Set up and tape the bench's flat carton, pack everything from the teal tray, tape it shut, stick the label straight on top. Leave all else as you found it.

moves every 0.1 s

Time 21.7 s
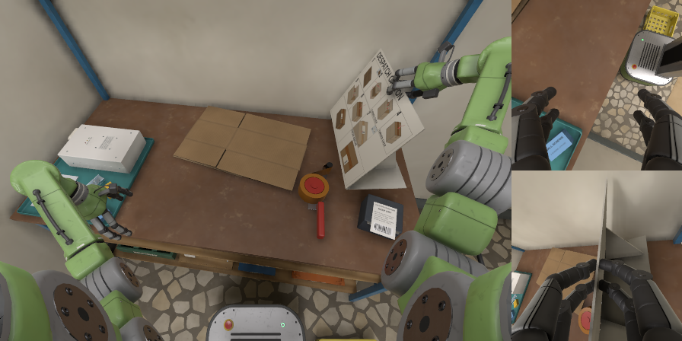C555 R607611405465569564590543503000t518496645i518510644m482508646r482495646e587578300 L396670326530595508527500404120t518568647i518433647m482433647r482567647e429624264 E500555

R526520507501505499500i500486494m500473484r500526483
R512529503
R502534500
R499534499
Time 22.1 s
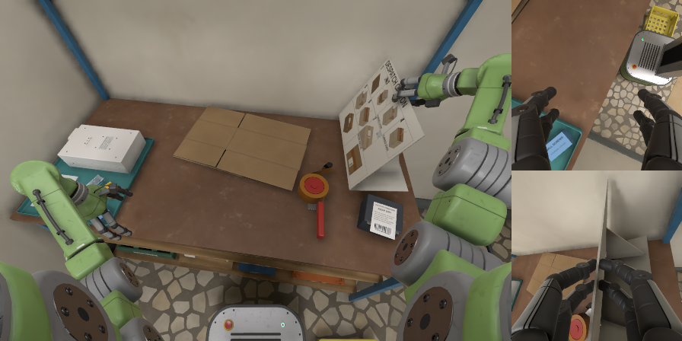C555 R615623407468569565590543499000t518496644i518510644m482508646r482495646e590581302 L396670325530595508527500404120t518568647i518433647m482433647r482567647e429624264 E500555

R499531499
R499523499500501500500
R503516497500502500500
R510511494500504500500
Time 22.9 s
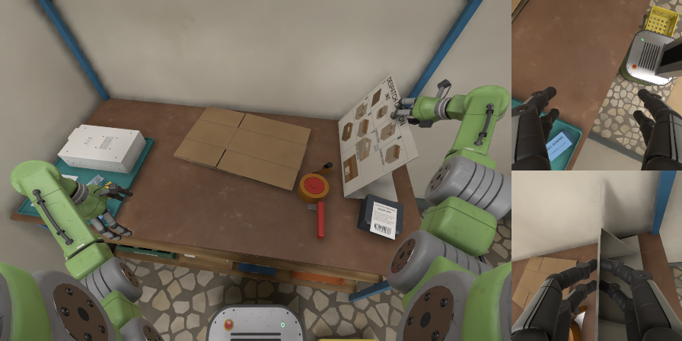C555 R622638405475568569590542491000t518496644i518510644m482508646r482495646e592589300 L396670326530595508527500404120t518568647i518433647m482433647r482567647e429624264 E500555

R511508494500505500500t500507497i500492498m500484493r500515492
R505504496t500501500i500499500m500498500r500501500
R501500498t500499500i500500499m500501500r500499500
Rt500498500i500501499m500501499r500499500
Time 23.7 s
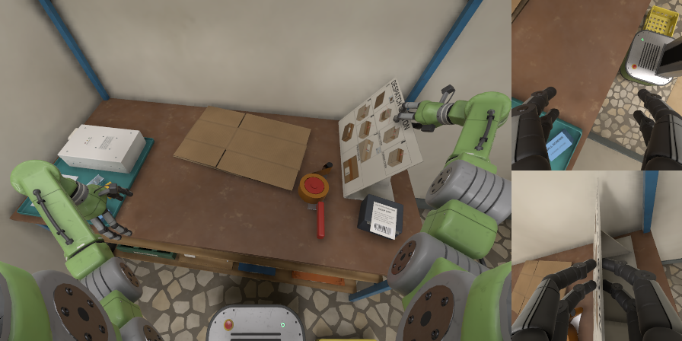C555 R626640404478568570590542487009t518491645i518516645m482513647r482490646e592591299 L396670326530595508527500404120t518568647i518433647m482433647r482567647e429624264 E500555

Ri500513501m500511499e498520499
Rt500495501i500505501m500504500r500495501e498520499
Ri500498500m500499500r500497500e498520499
Ri500495500m500498500e498520499
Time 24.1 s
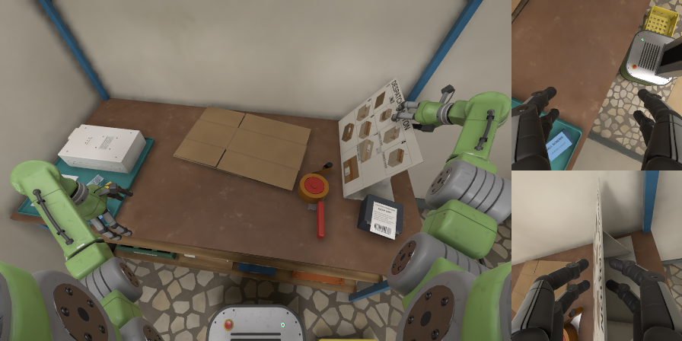C555 R625640404478568570590542487028t518481647i518525646m482522646r482481647e592591299 L396670326530595508527500404120t518568647i518433647m482433647r482567647e429624264 E500555

Rt500499500i500495500e498520499
Re498520499
Re498520499
Re498520499
Re498520499
Re498520499
Re498520499
R498499499
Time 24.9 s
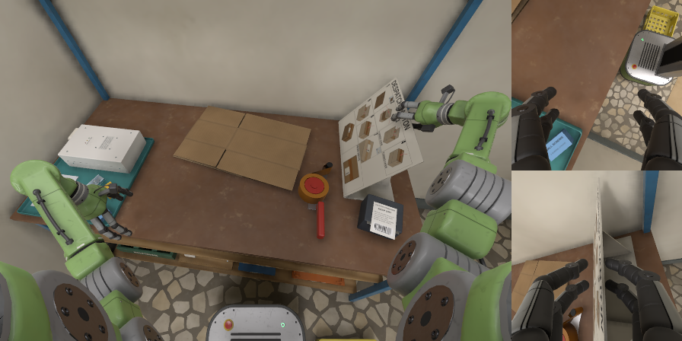C555 R626640404478568570590542487024t518480647i518520646m482520646r482480646e592591299 L396670326530595508527500404120t518568647i518433647m482433647r482567647e429624264 E500555

R497499499
hold
Re498520499
hold
R500498498t500499500i500501500m500501500r500499500
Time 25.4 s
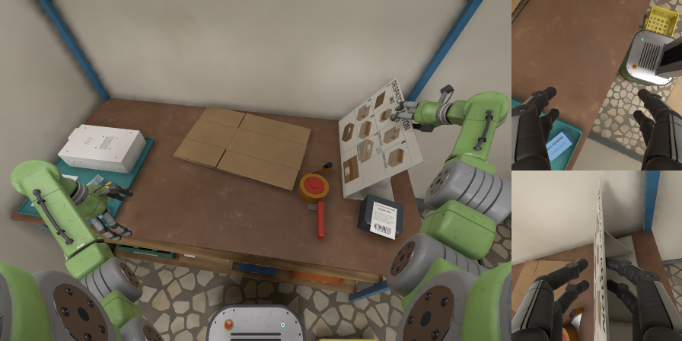C555 R625640404478568570590542487024t518480647i518520646m482520646r482480646e592591299 L396670326530595508527500404120t518568647i518433647m482433647r482567647e429624264 E500555

R504492497e502500501 L503499503502503501500e500499501
R510485496500501500500t500497500i500502500m500502500r500498500e505500501 L506499508504505502500t500499500i500501500m500501500r500499500e502498501
R516475495t500498500r500498500 L510499513506508503500
R519470495500500499500t500498500i500502500m500502500r500498500 L513499516508511503500
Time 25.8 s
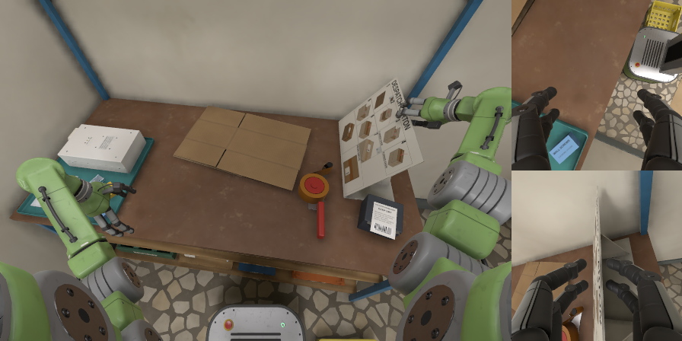C555 R629635403478568570590542486028t518478647i518522646m482522646r482478646e594590299 L399670329528595511520505402118t518567647i518433647m482433647r482567647e431624264 E500555

R512472497501495495500t500497500i500503500m500503500r500497500 L515498518509512504500t500499500
R500478500502490490500t500498500 L515498519509512504500t500498500i500501500m500501500r500499500
R490483504502486486500t500496500i500505500m500505500r500495500 L514499519509512503500t500497500i500505501m500505501r500495501
R486485506503483483500t500498500i500502500m500502500r500498500 L513499519509512503500t500499500i500501500m500501500r500499500
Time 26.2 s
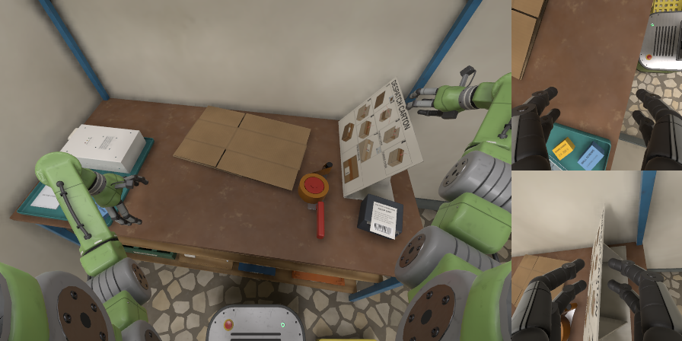C555 R631626403479569569594534495033t518475647i518524646m482524646r482476647e595585300 L404669336525595517505516401115t518566647i518434647m482434647r482566647e433627265 E500555

R484489506503482482500t500495500i500505500m500505500r500494500 L514499519509512503500t500498501i500505501m500505501r500495501
R483494505503482482500t500498500i500502500m500502500r500498500 L514498519509512504500t500500499i500500499m500500499r500500499
R483496505503482483500t500494500i500506500m500506500r500494500 L515498519509512504500t500498501i500503501m500503501r500497501
R485497505503482483500t500498500i500502500m500502500r500498500 L515498519509512503500t500500499i500499499m500499499r500501499
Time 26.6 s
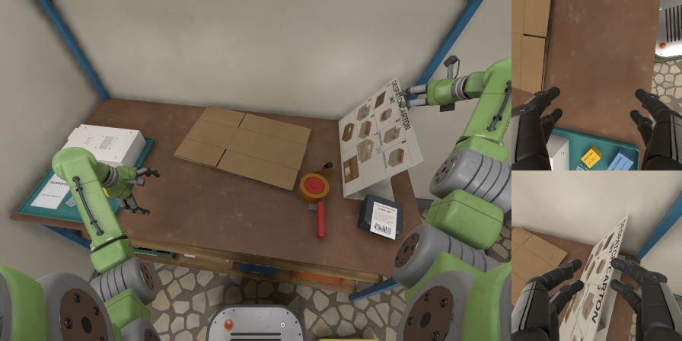C555 R625623406479572567597509521042t518471647i518529647m482529646r482471647e592586302 L410669345524594524486528405110t518564647i518438647m482438647r482562647e435629266 E500555

R485499505503482483500t500494500i500507500m500507500r500493500 L514499518509512503500
R484500504503482483500t500498500i500502500m500502500r500498500 L514499519509512504500t500499499i500499499m500499499r500501499
R483501504503482483500t500493500i500507500m500507500r500493500 L513498519510512504500t500499500
R483501504503481483500t500498500i500502500m500502500r500498500 L514498519510512503500i500501500m500501500r500499500
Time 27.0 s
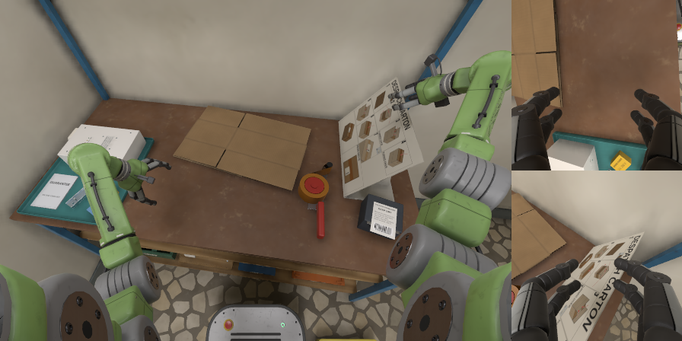C555 R618623408480574564586482547053t518465647i518534647m482534646r482466647e589588303 L417669354524592532467539414109t518563646i518437646m482437646r482563646e436631268 E500555

R484502504503481484500t500494500i500507500m500507500r500493500 L514499518509512503500t500499500
R484503504503481484500t500498500i500502500m500502500r500498500 L515499519509512504500t500498500m500502500
R484505503503481484500t500493500i500507500m500507500r500493500 L514499519509511504500i500501500m500501500r500499500
R484506503503481483500t500498500i500502500m500502500r500498500 L514498519509511503500i500502500m500502500r500498500
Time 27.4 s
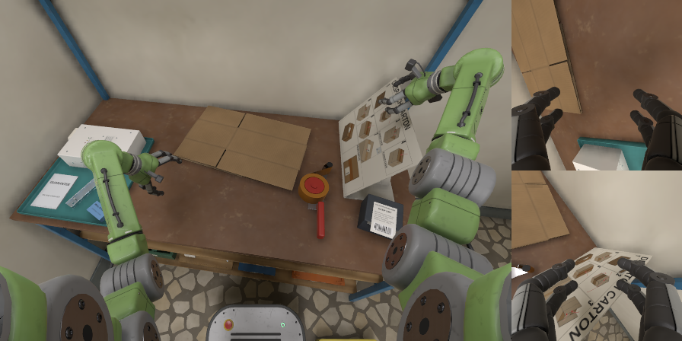C555 R612625410481576562564462567063t518460647i518539647m482539647r482461647e585590305 L423668363525588539451547427107t518561646i518438646m482439646r482562646e437632270 E500555

R483506503503481483500t500494500i500507500m500507500r500493500 L514498518509512503500t500497501i500506501m500506501r500494501
R484506503503481484500t500498500i500502500m500503500r500498500 L514498518509512504500t500499500i500502500m500501500r500498500
R483507502502481484500t500493500i500507500m500507500r500493500 L514499518509512504500t500498501i500505501m500505501r500495501
R484508502502481484500t500498500i500502500m500502500r500498500 L514498519510512503500t500500499i500499500m500499500r500501500
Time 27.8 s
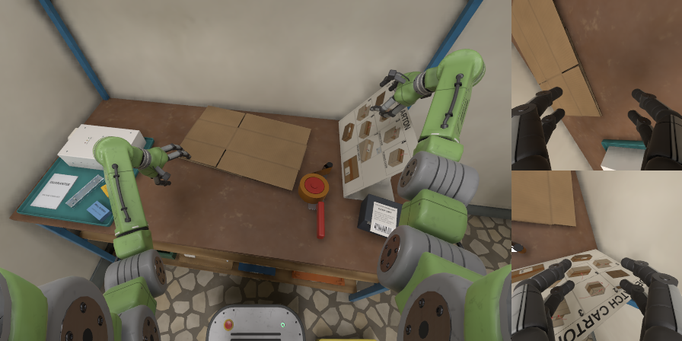C555 R606628412482578560537448577072t518456647i518544647m482544647r482456647e582593306 L428668370528585544438551440101t518559647i518442647m482442647r482558647e438633272 E500555

R484510502503480484500t500494500i500507500m500507500r500493500 L514498519510512503500i500499500r500501500
R484510502503480484500t500498500i500503500m500502500r500497500 L514499519509512504500t500499500i500499500m500499500r500501500
R484511501503480484500t500493500i500508500m500507500r500493500 L514499519509512504500
R483511502503480484500t500499500i500502500m500502500r500498500 L513498519509512504500i500501500m500501500r500499500
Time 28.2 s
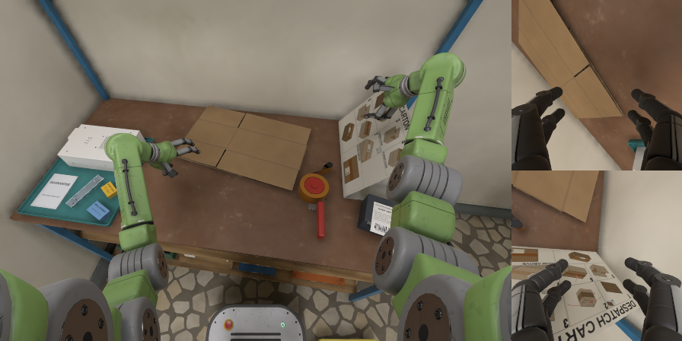C555 R599633413484580558496441580085t518450647i518550647m482550647r482450647e578597307 L435668379532580550425554461101t518558647i518442647m482442647r482558647e439633276 E500555

R484512501502480484500t500494500i500506500m500507500r500494500 L514498518509512503500t500496500i500505500m500505500r500496500
R484512501502480484500t500499500i500501500m500501500r500499500 L514498518509512503500t500499500i500501500m500501500r500499500
R484514501502479485500t500494500i500506500m500506500r500494500 L514499519509512504500t500498500i500503500m500503500r500497500
R484514501503479485500t500499500i500501500m500501500r500499500 L514498519509511504500t500500499i500499500m500499500r500500499
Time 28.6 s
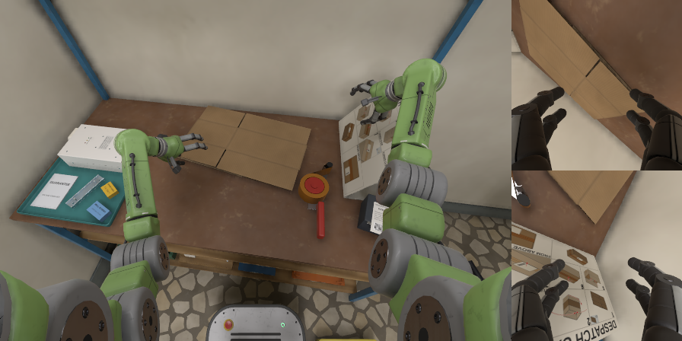C555 R594638414485581557465442574092t518446647i518554647m482554647r482446647e574601307 L440667386537576553418554479096t518556647i518444647m482444647r482556647e439632280 E500555

R484515501503479485500t500494500i500506500m500506500r500494500 L514498519509511504500t500498500i500505500m500505500r500496500
R484517500503480484500t500499500i500501500m500501500r500498500e495504501 L514499519509512503500t500500499i500500499m500500499r500500499e500499515
R483517500502479484500t500494500i500507500m500507500r500493500 L514498519509512503500t500500501r500501500
R484518499502479484500t500499500i500502500m500502500r500498500 L513498519509512504500t500499500i500499500m500499500r500501500
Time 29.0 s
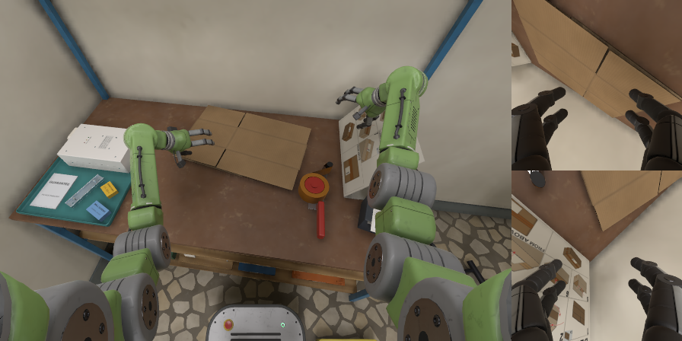C555 R587644415486582555433451556101t518442647i518558647m482558647r482442647e570603307 L446666395542572556414551500093t518555646i518446647m482446646r482554646e439630286 E500555

R484519500503479485500t500494499i500507499m500507499r500494499 L513497519509512504500t500499500
R484522499503479485500t500498499i500501499m500501499r500499499 L514498519509512504500i500501500r500499500
R485524499502479485500t500493500i500506500m500507500r500493500 L514498519509512503500i500501500m500501500
R484526499502479485500t500497500i500501500m500501500r500499500 L514498519509512503500t500499500i500501500m500501500r500498500
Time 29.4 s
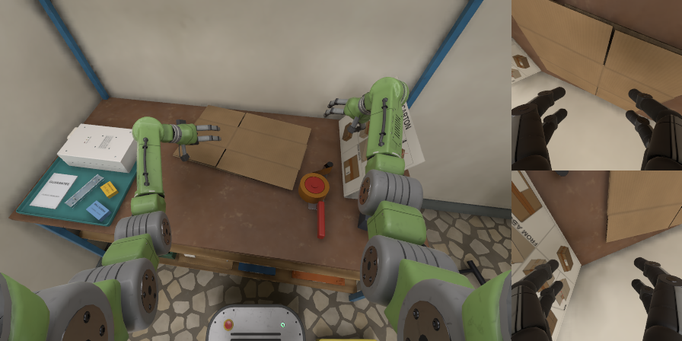C555 R580654415488583554409469527112t518436646i518564647m482564646r482436647e567607306 L453665404549566556413544524092t518554646i518446646m482446647r482555646e439626293 E500555

R484529499502479485500t500495500i500506500m500505500r500495500 L514498519509511504500t500496501i500506501m500506501r500494501
R485530499502480485500t500493500i500508500m500508500r500492500 L513498518509511504500t500499500i500501500m500501500r500499500
R490520499502486490500m500508500 L509498511506507503500
L503499503503503501500
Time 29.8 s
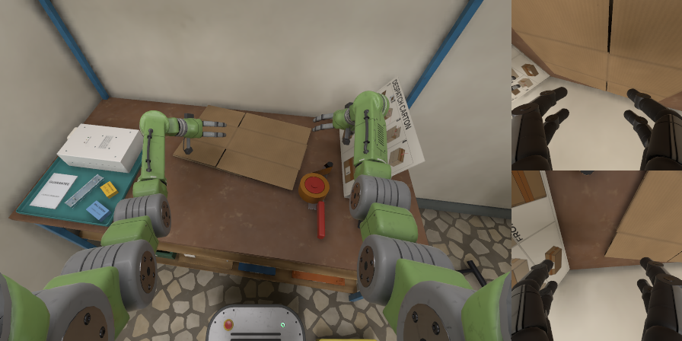C556 R575665415490584553401487503126t518428647i518572647m482572647r482428647e564611306 L458665411554563556416537540087t518552647i518449647m482448647r482552647e439621300 E500555

hold
hold
L500498498
hold
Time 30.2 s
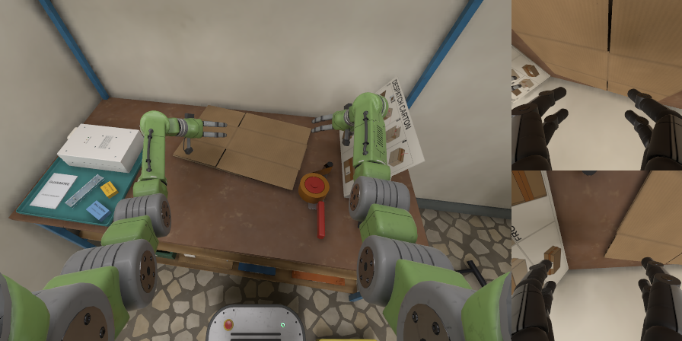C555 R574665415490584553401488500126t518426647i518574647m482574647r482426647e563611306 L458665412555562556416536542090t518553646i518447647m482447647r482553646e439621300 E500555

B500502499
B500508497
B501517493
R497498498500500499500 B502527488
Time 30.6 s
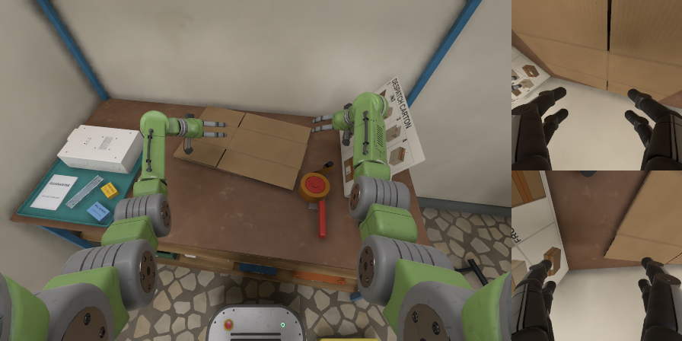C555 R574666415490584553401487501126t518426647i518574647m482574647r482426647e562611306 L457665412554562556416535541090t518553646i518447647m482447647r482553646e437621300 E500555

B502537484
B503546481
B503553478
B504559474
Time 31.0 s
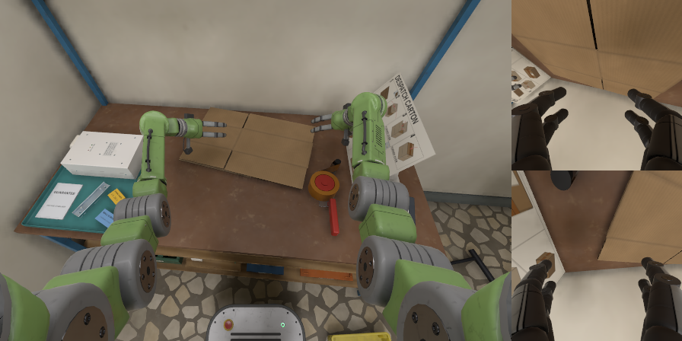C555 R574665415490584553401488500126t518426647i518574647m482574647r482426647e562611306 L458665412554562556416536541090t518553646i518447647m482447647r482553646e438621301 E500555

B504563472
B505566471
B505567471
B505568471
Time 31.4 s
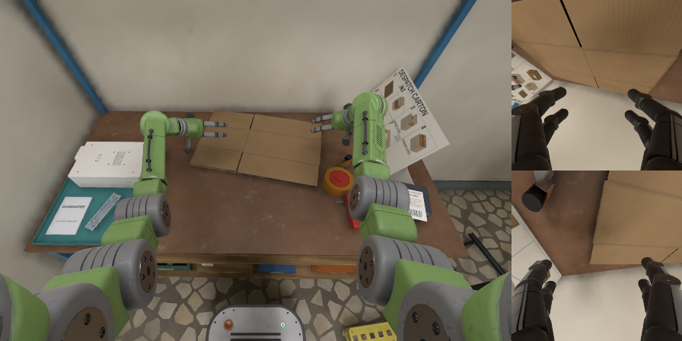C555 R574665415490584553401488501126t518426647i518574647m482574647r482426647e561611306 L458665412554562556416536541090t518553646i518447647m482447647r482553646e436621301 E500555

B505566472
B504563473
B504558475
B503552477
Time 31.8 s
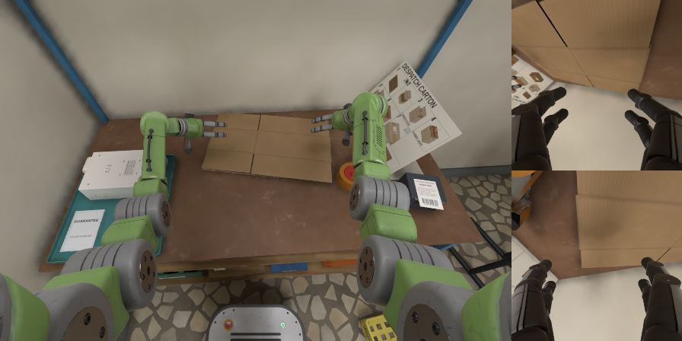C555 R575665415491584553401489501126t518426647i518574647m482574647r482426647e564611306 L459665412555562556416536541090t518553646i518447647m482447647r482553646e440621300 E500555

B503544481
B502535485
B502526489
B501516493
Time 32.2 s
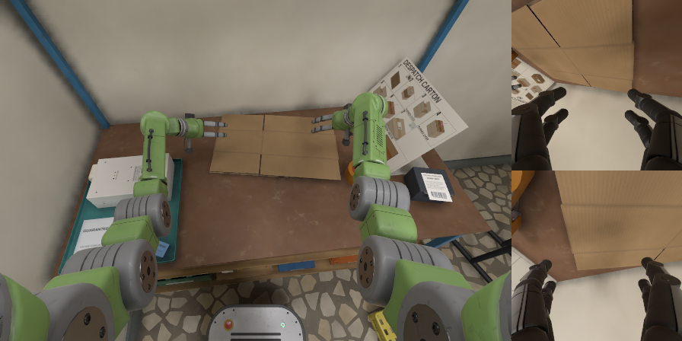C555 R575665415491584553401489501126t518426647i518574647m482574647r482426647e565611306 L459665412555562556416536541090t518553646i518447647m482447647r482553646e440621300 E500555

hold
hold
hold
hold
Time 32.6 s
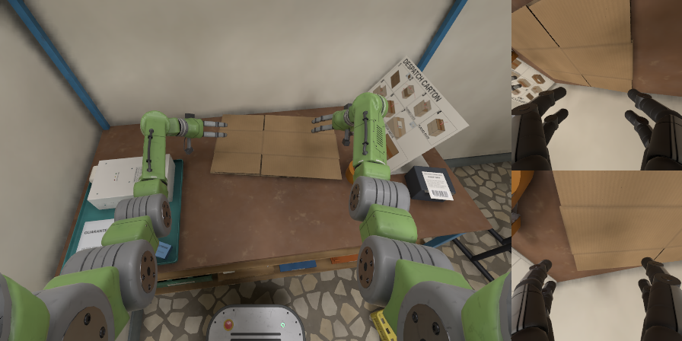C556 R575665415491584553401488501126t518426647i518574647m482574647r482426647e564611306 L459665412555562556416536541090t518553646i518447647m482447647r482553646e439621300 E500555

hold
hold
L499500499
R500505498e500504502 L500505499e500504502
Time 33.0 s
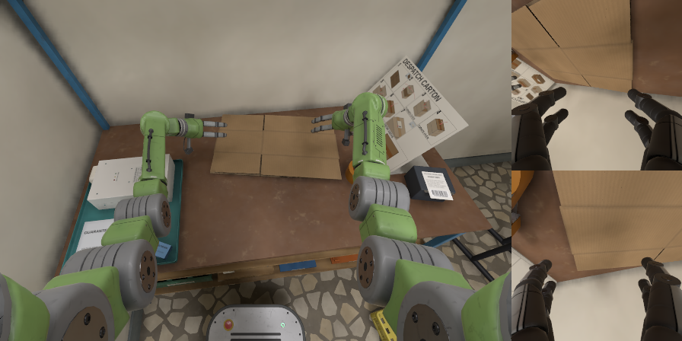C555 R574665415490584553401488501126t518426647i518574647m482574647r482426647e564611306 L458665412555562556416536541090t518553646i518447647m482447647r482553646e439621300 E500555

R501514498e500513502 L501513498e500513502
R501522498e500520502 L501521498e500519502
R500524500e500520503 L500524499e500520503
R499524499e500520502 L500525499e500520503
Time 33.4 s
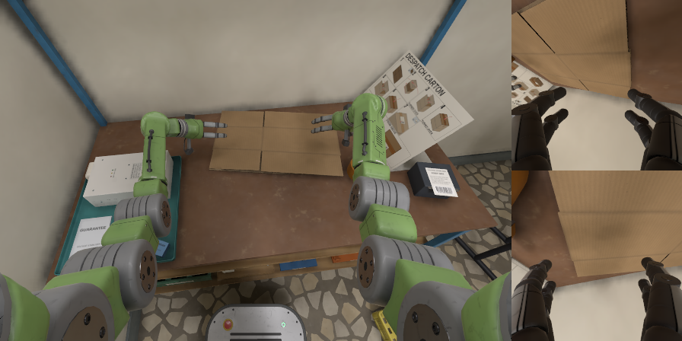C555 R574666415490584553401488501126t518426647i518574647m482574647r482426647e563613306 L458666412554562556416536541090t518553646i518447647m482447647r482553646e439622301 E500555

R499520498e500520502 L499520499e500520502
R500511498e500516502 L500511499e500516502
hold
hold
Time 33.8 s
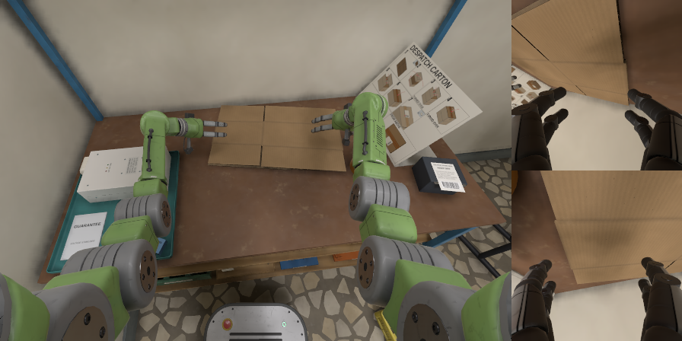C556 R574665415490584553401488501126t518426647i518574647m482574647r482426647e563611305 L458665412555562556416536541090t518553646i518447647m482447647r482553646e439621300 E500555

L500499498
hold
R499500499
R499507498 L500505498
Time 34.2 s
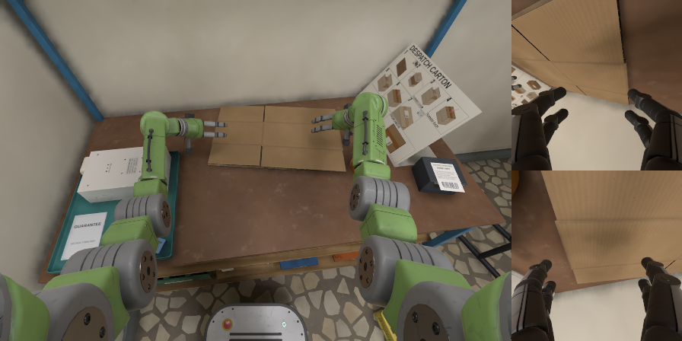C555 R574665415490584553401488501126t518426647i518574647m482574647r482426647e563611306 L458665412555562556416536541090t518553646i518447647m482447647r482553646e439621300 E500555

R500520497 L500516497
R501530496 L501524497
R501533496 L501526497
R500528496 L500523497
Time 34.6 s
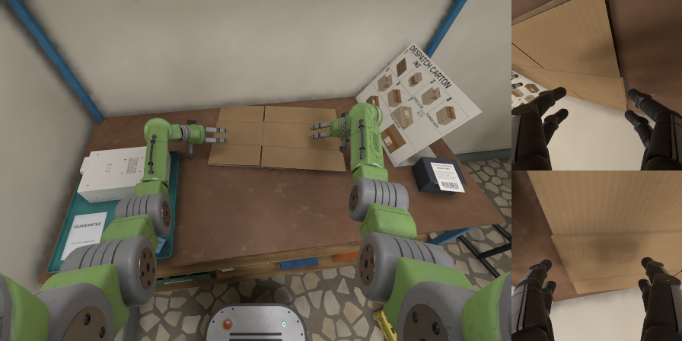C555 R575676414490584553401488500126t518426647i518574647m482574647r482426647e564613306 L459674411555562556417536542090t518553646i518447647m482447647r482553646e439621301 E500555

R500519497 L500516498
R500509498 L500508498
L500504497
L500503498499500500500
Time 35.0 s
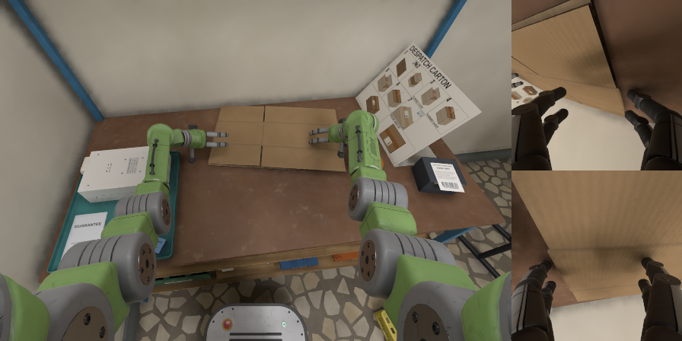C555 R575681415491584553401489500126t518426647i518574647m482574647r482426647e564613307 L459678412555562557416535542089t518552646i518447647m482447647r482553646e439621302 E500555

Lt501502500
L501503498
R498501499 L504503498
R495499500t502500500 L508503498498500499500t501504500
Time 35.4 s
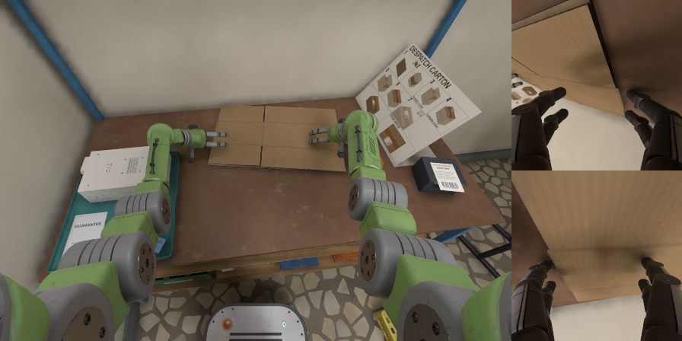C555 R575681415491584553401489501126t518425646i518574647m482574647r482426647e564613307 L459678412554562557416535541088t518552646i518447647m482447647r482553646e439620302 E500555

R491498501 L512503498t502503500
R489498501 L513503498t502502501
R490499498t501502501 L512504494498500499500
R492499492498500501500 L508504489496500499500t502499501
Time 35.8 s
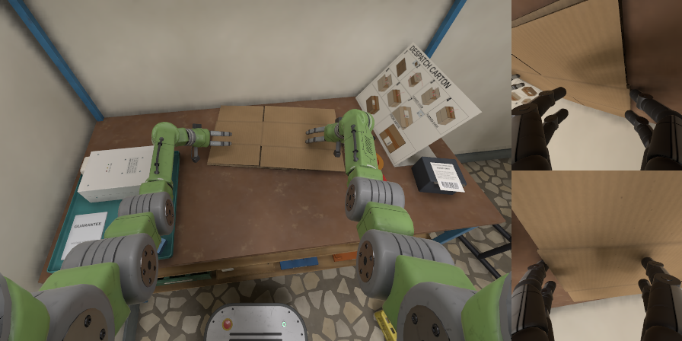C555 R571680415491584553401489501126t519424646i518574647m482574647r482426647e562614307 L462677412553563556416535541094t518557646i518447647m482447647r482553646e441621302 E500555

R492499484496499501500t500503501 L502504480493500499500
R491499476494499501500 L496504472490500498500t502495501
R488499470492499501500t499506502 L492504466487500498500t502494500
R486499467491499501500 L490504463485499499500t502494500
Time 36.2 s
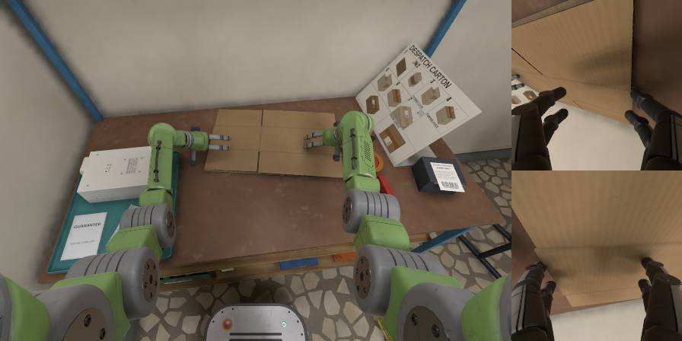C555 R568681406490588546401488500126t519422645i518574647m482574647r482426647e560618301 L460677403553569550415538537094t518557647i518447646m482447647r482553646e440625296 E500555

R485499467490499501500t499508503 L490504462485499499500t502494500
R486500466490500501500 L491504461485499499500t502494501
R489499464489500501500t500509504 L494504460484500499500t502493501
R493500461489499501500t500510504 L497504458483500499500
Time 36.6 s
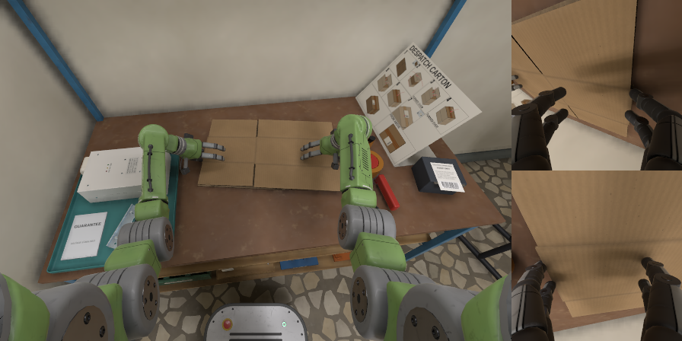C555 R564681392489593534401488502126t518422645i518574647m482574647r482426647e558622294 L456677388551578537414543527092t519555646i518447646m482447647r482553646e440629289 E500555

R496500461488499502500t500511504 L501504457482500498500t501493501
R498501460488499502500t500512504 L503504456482499498500
R500501460488499501500 L505505457483499499500t500492501
R501501460488499501500t500512504r500503501 L507505457483499499500
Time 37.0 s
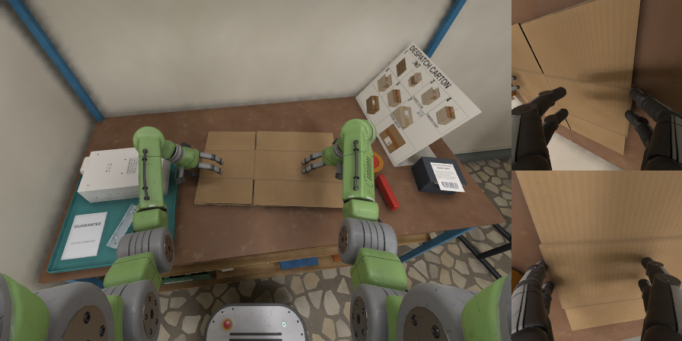C555 R563681375488597519401487502126t518424646i518574647m482574647r482424646e557624287 L456677371549585520413547516092t519555646i518447646m482447647r482553646e441630284 E500555

R502501460488499501500 L508505458483500498500t500491501
R502501461488499501500r500504501 L508504459484499498500
R501500467490499501500 L507504464486499498500t501490501
R499500476492500501500t500511503r500504501 L504504473489500498500
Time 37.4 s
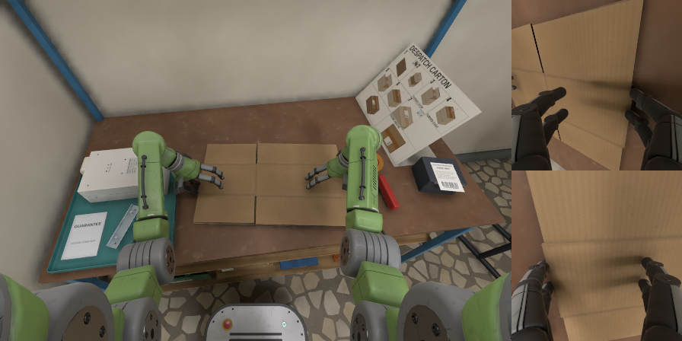C555 R565682360487599505401487502126t518425646i518574647m482574647r482424646e557625281 L458678356548588503412548505092t519555646i518447646m482447647r482553646e443631278 E500555

R501500486t500511503r500504502 L500504483493500497500t500489501
R506500493497500501500t500511503r500504502 L494504491
R509499498 L491504500
R508498500t500506502r500499500 L492502510t500497500r500501501
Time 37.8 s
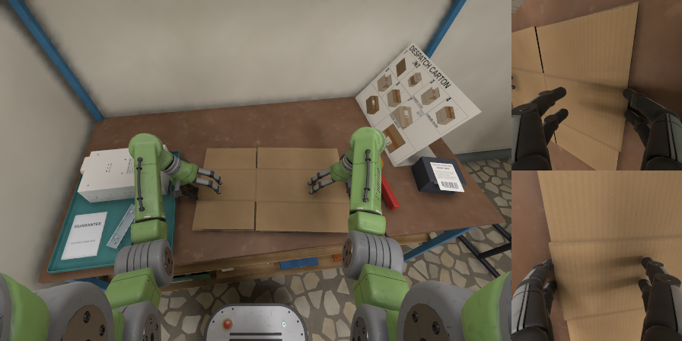C555 R567682356486599501401486503126t518432648i518574647m482574647r482428647e558624281 L456678352549587499413549503083t519546647i518447646m482447647r482552646e442630279 E500555

R506498499t500502501 L495500520t500503500
R504498499t500496499 L497498528t500505500
Rt500492498 L499498524500500500500t500507500r500501500
Rt500492498 L500498513t500506499
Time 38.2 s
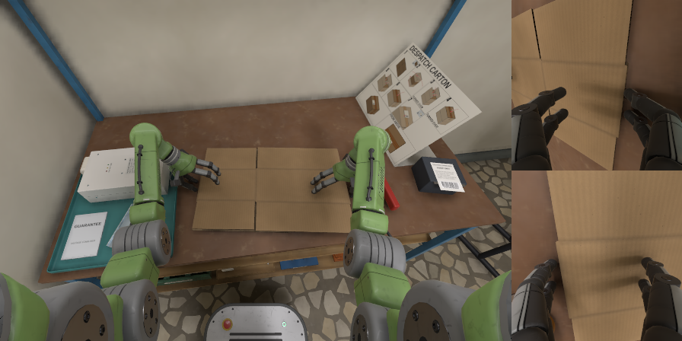C555 R569682356486599500401486503126t518431648i518574647m482574647r482426647e559624281 L454678362550586497414551502085t519548647i518447646m482447647r482552647e440626288 E500555

Rt500495498
hold
hold
hold
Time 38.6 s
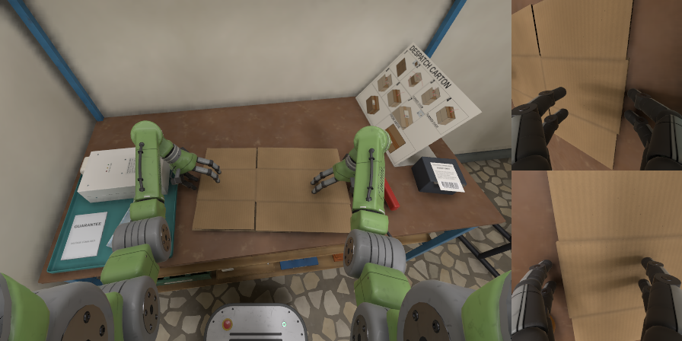C555 R569682356486599500401486503126t518427647i518574647m482574647r482426647e559624281 L454678363550586498414550502089t519552646i518447646m482447647r482553647e440625289 E500555

hold
R501500500 L499500500
hold
L499499499
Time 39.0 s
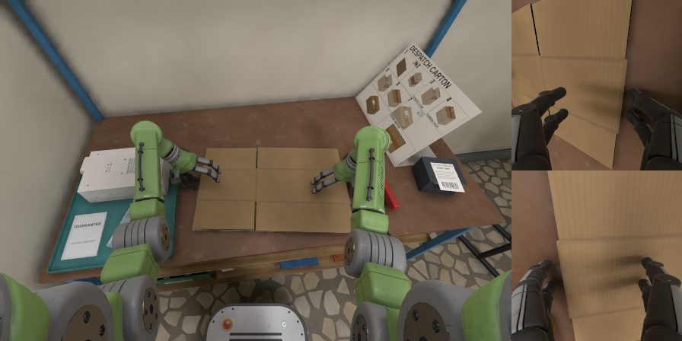C555 R570682356486599500401486503126t518426646i518574647m482574647r482426647e559624281 L454678363550586498414550502089t519552646i518447646m482447647r482553647e440625289 E500555

hold
hold
R492500502 L503501500
R485501504501500500500 L506502501501500500500
R483500503 L509502501
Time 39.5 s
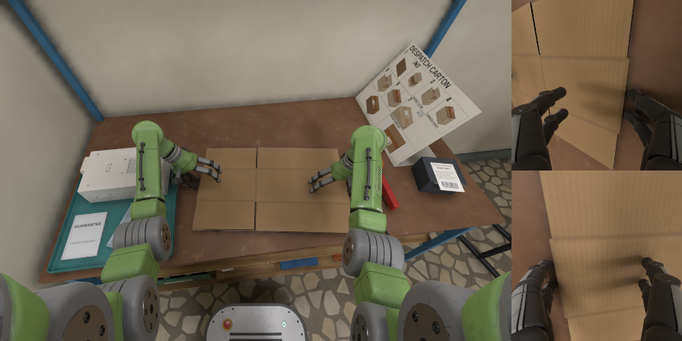C555 R567682357486599500401486503126t518426646i518574647m482574647r482426647e558624281 L455678363550587498414550503089t519552646i518447646m482447647r482552647e440625289 E500555

R486500501 L512501499
R487499500 L514501498t499501500
R486499500 L515502498
R487496500t500507503r500508503 L514503498t499495501r500494501
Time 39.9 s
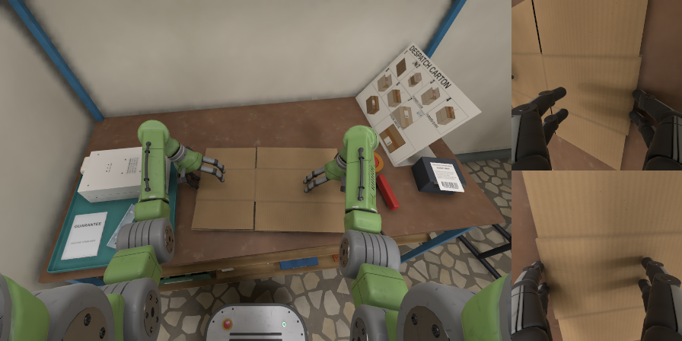C555 R562682358487599501401487503126t518417642i518574647m482574647r482417643e556624281 L458678364548588499412548503098t518561645i518447646m482447647r482561645e442626289 E500555

R489493500t500512505r500512505 L512503498t500490502r500490502
R492488501t500516507r500516507 L508504498t500487502r500486502
R493483501t500519509r500520508 L505505498i500505500m500505500r500488503
R495477501t500522509r500523509 L502505498t500481502i500513500m500513500r500481503
